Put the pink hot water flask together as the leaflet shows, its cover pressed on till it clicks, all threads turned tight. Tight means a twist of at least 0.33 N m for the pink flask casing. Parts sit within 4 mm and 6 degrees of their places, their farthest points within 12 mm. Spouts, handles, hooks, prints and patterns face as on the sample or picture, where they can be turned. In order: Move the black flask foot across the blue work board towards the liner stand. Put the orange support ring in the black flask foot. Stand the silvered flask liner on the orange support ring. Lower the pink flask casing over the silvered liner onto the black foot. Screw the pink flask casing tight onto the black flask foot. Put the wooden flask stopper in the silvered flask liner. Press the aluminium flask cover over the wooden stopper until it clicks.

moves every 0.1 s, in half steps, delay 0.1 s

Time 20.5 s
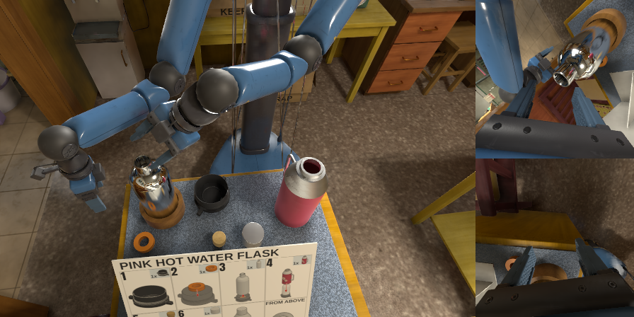C555 R408673335499600497461503592070e454622402 L451620338429570493561556444063e543600401

R510500494 L501498502572428507500
R504500499502500499500 L500498503572428507500
L498498501572428507500
L498500501573428508500
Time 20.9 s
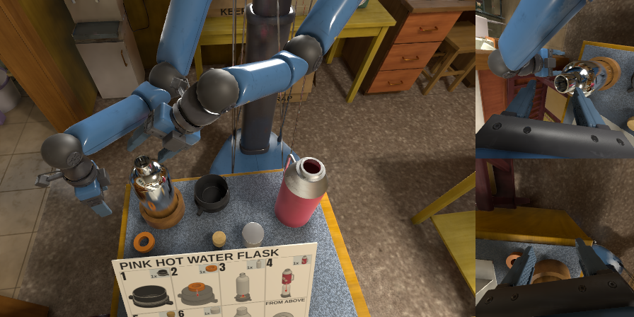C555 R411673333500600500460500592070e454621400 L452620338429570493568571519063e543600401

L500500500573428508500
L502500499572428507500
L502498499575428507500
L501498502572430507500
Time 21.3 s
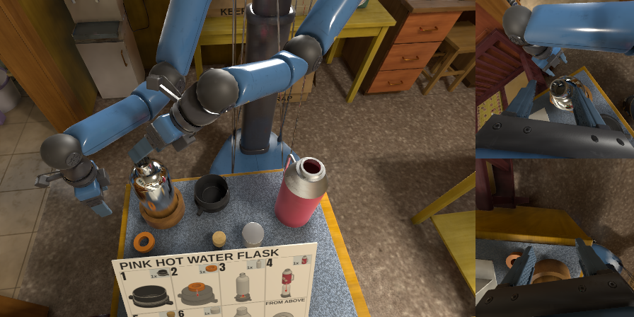C555 R411673333500600500460500592070e454621400 L452620338429570493535544583063e543600401

L501500502558444506500
L498500501541460505500
L500500500521478503500
L500498500506494500500
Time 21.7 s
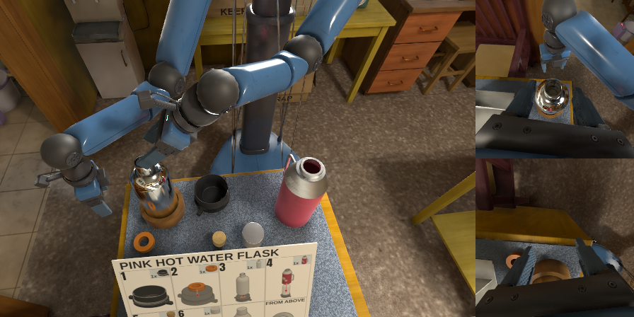C555 R411673333500600500460500592070e454621400 L452620338429570493493503600063e543600401

hold
hold
L493516501
L484532500
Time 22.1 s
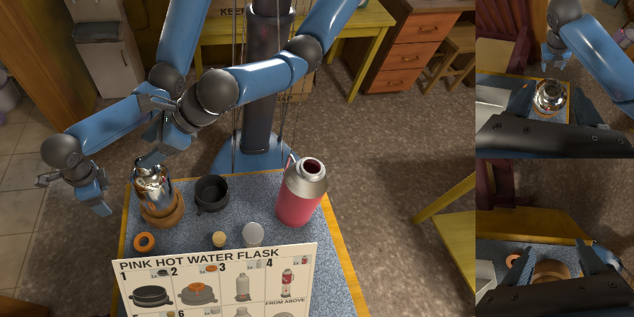C555 R411673333500600500460500592070e454621400 L452620338429570493490500600063e543600401

L480540501
L480538498
L483534499
L486528499500500500472
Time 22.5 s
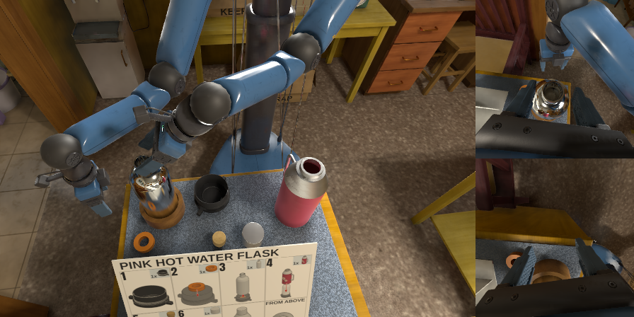C555 R411673333500600500460500592070e454621400 L448628337429570493491500600063e541599401

L492518499
hold
hold
hold
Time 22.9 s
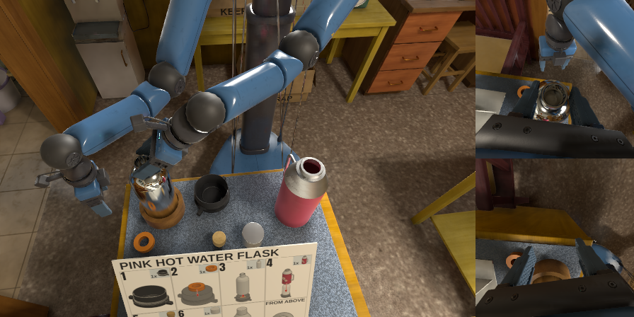C555 R411673333500600500460500592070e454621400 L445633337429570494491500600045e540597401

hold
hold
L500500500500500500495
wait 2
L501478502
L501456502
L500434500
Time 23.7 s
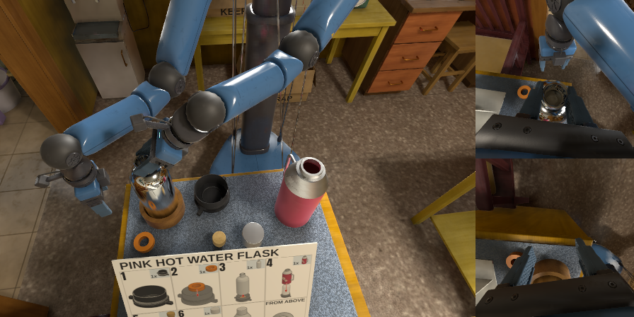C555 R411673333500600500460500592070e454621400 L446631337429570494491500600040e540597401

R503498500 L505426496498498501500
R513500491500494500500 L526430481498492501500
R527504479500488500500 L548440464500486500500
R544506465498482501500 L568448450500482500500
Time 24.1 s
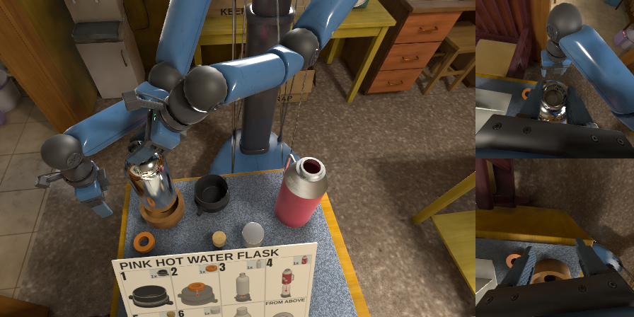C555 R412673332501600500459500591070e455621399 L448617335429570491488500599039e540595399

R557508453498478501500 L578452441498480501500
R565508447500474500500 L581454438498478501500
R568510447500472500500 L580454439501478502500
R565510450500474500500 L577456442500478500500
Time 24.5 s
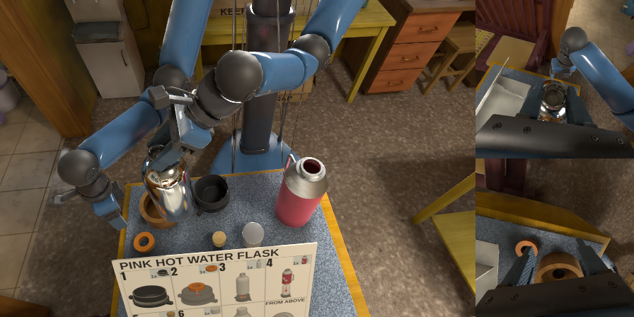C555 R424675322500600500444500583070e459619394 L464606323432570480473501596039e547596395

R559508455500476500500 L572458446500478500500
R544506465500482500500 L557466459498484501500
R529504478499488498500 L539476472498490501500
R515500490 L520488486500494500500
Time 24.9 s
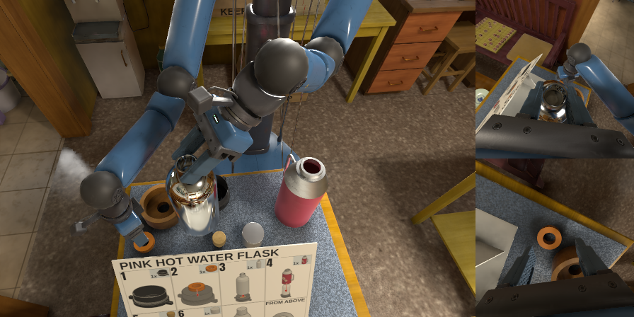C555 R436678312500600501430499572070e463615388 L480597311435570470459500591039e552595390

hold
hold
hold
hold
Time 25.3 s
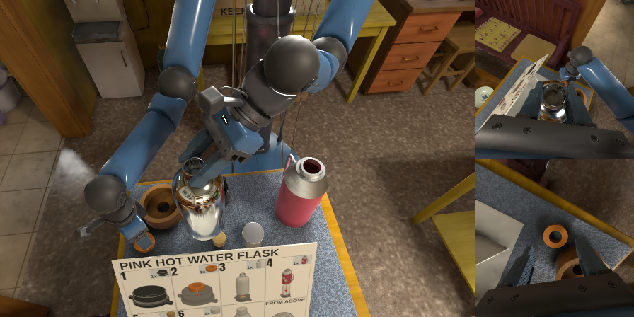C555 R438678311500600500429500570070e464614387 L482596309436570469456500590039e553594389

L501498502
hold
L503496503
hold
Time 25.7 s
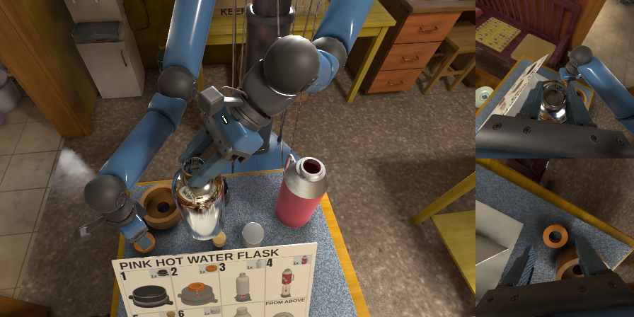C555 R438678311500600500429500570070e464615387 L482596310436570469456500590039e553594389

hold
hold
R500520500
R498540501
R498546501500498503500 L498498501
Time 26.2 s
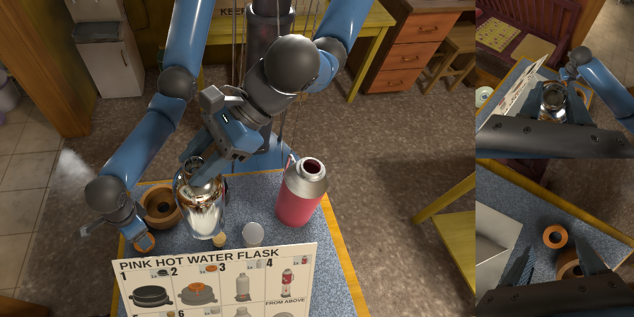C555 R438680311500600500429500570070e464614387 L483596310436570469456500590039e553594389

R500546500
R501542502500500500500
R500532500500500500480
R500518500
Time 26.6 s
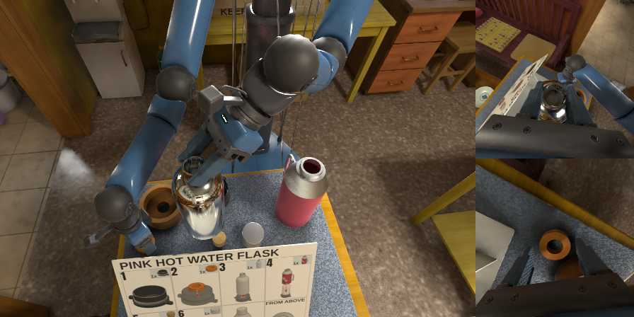C555 R438690311500600500428500570070e463613385 L482596310436570469456500590039e553594389

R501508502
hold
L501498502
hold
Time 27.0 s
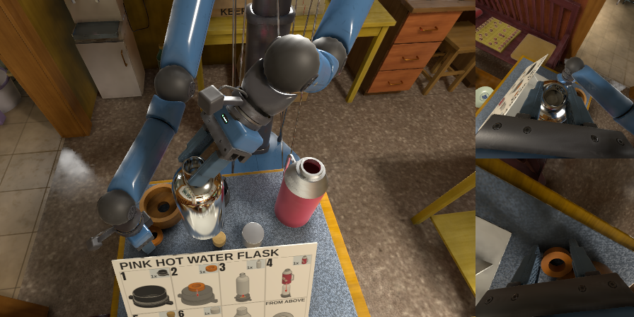C555 R438693311499600500428500570050e463612384 L482596310436570469456500590039e553594389

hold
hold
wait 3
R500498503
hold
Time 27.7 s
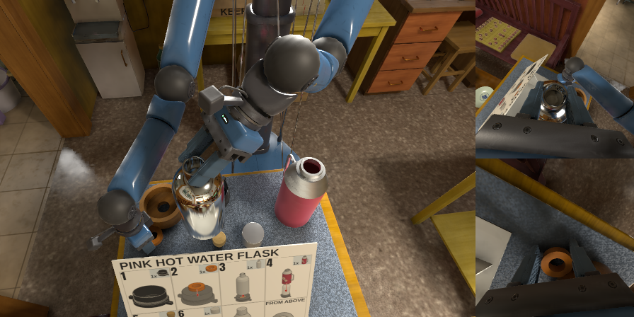C555 R438693311499600500428499570050e463612384 L482596310436570469456500590039e553594389

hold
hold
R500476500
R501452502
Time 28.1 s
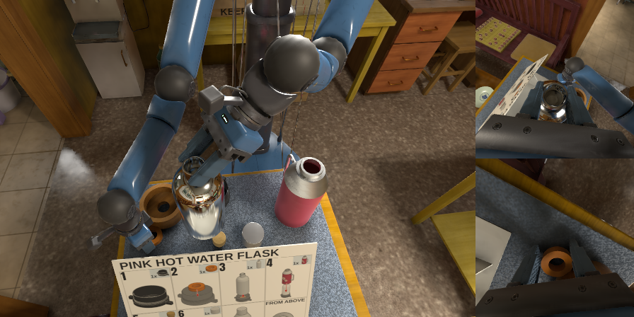C555 R438693311499600500428500570050e463612384 L482596310436570469456500590039e553594389

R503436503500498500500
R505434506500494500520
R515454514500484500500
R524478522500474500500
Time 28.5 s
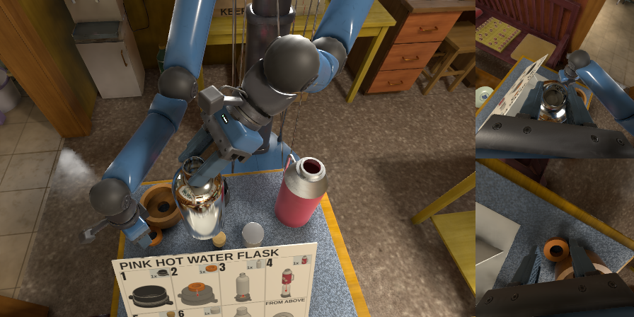C555 R439680312499600500427500568050e464615388 L482596310436570469456500590039e553594389

R522494523502474499500
R516498515502482499500
R508500506500490500500
R503500503
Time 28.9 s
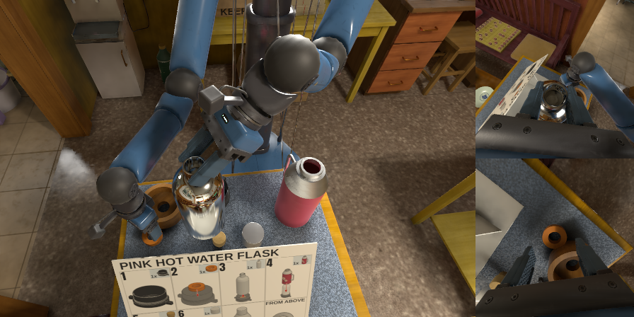C555 R443677316500600500416500554070e467620392 L482596310436570469456500590039e553594389

hold
hold
R500520500
R499540498
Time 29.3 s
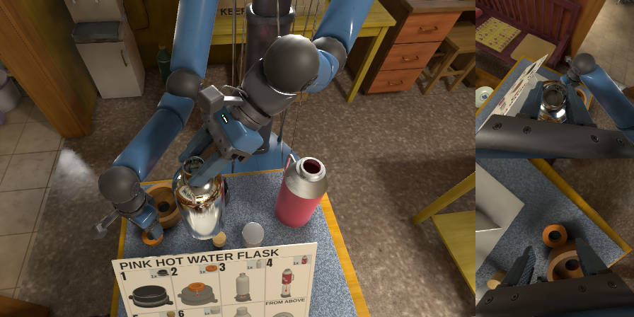C555 R443677316499600500415500553070e467620393 L482596310436570469456500590039e553594389

R500548500
R500546500499502498500
R500542500
R498534501500500500480
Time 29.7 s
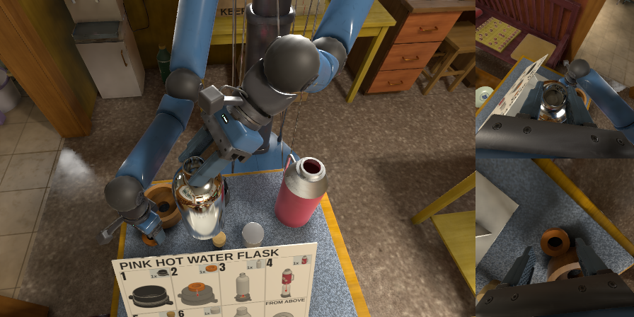C555 R443688316500600500416500554070e467620392 L482596310436570469456500590039e553594389

R500520500
R500506500
hold
hold
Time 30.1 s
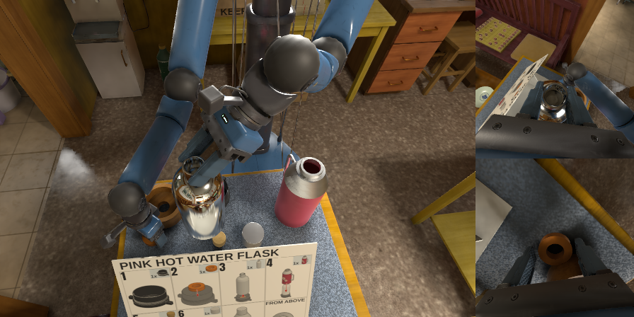C555 R443693316500600500416500554062e467619391 L482596310436570469456500590039e553594389

hold
hold
R500498500500500500496
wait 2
R501496502 L501494502
R501484502e500486500 L501482502e500486500
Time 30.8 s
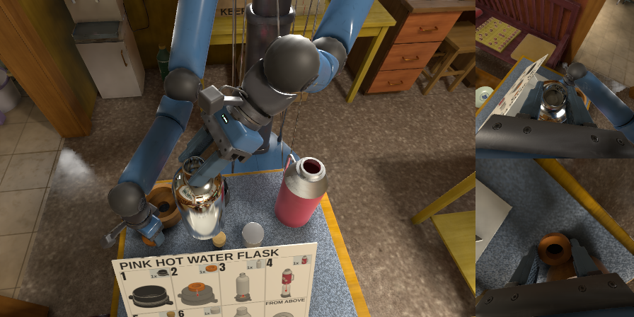C555 R443693316500600500416500554054e467619391 L482596310436570469456500590039e553594389

R501468502e500468500 L500466500e500468500
R500454500e500458500 L501454502e500458500
R500446503e500460503 L501446504e499454498
R500448503e500460503 L500448503e499454498
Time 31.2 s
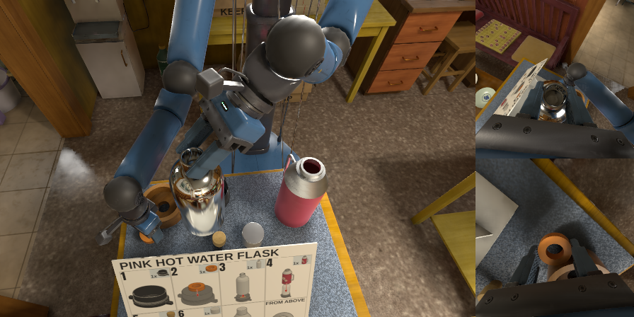C555 R443685316500600500416500554054e467613391 L482588310436570469456500590039e553588389

R500456500e500458500 L500454500e500456500
R500462500e499458498 L500460500e500462500
R500462500e500460500 L501462502e501462502
R500460500e500460500 L501460502e501462502
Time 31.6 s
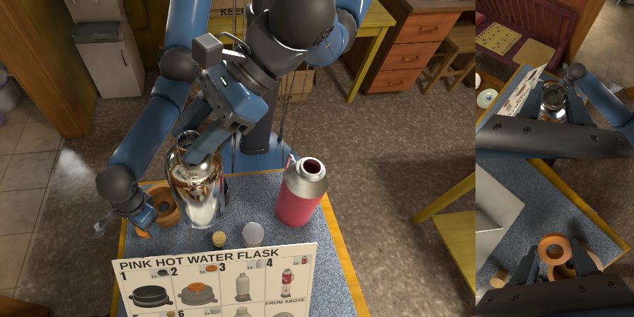C555 R443675316500600500416500554054e467604391 L482578310436570469456500590039e553578389

R501460502e500460500 L501460502e500462500
R501468502e499458498 L501468502e501466502
Re499472498 L501484502e501480504
hold
